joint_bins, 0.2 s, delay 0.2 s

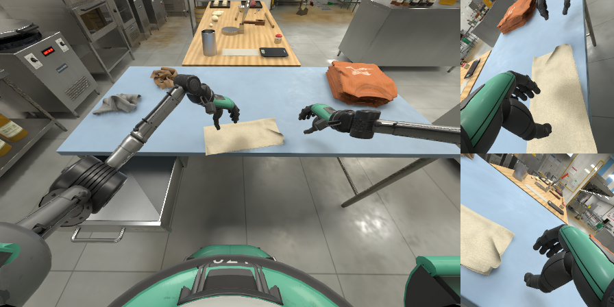R joints 107 69 -129 104 16 -19 88, 576 -296 904, 33 13 -94, 93 13 34, 45, tips 15 17 124, 21 77 125, 4 77 126, -13 77 122, -28 79 109. L joints 53 18 -41 79 58 -69 -24, 579 14 906, 3 -5 -100, -51 86 -6, 59, tips 15 -10 125, 21 -84 125, 4 -84 125, -12 -85 121, -27 -87 109. Torso joints 278. Base. Head 0 48. Camera 117 0 1324, 60 0 -80, 0 -100 0

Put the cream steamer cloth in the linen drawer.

128 128 128 128 128 128 128 121 128 128 128 128 128 128 128 128 128 128 128 128 128 128 128 138 115 126 104 136 126 106 157 128 128 128 128 128 128 128 128 128 128 128 128 128 128 128 128 128 128 128 128 128
